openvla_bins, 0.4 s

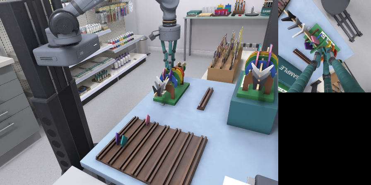R 156 -139 988, 8 86 50, -85 -20 48, 18. Base. Camera 1342, -9 -86 -49

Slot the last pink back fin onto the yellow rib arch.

127 116 121 128 127 129 35 128 128 128
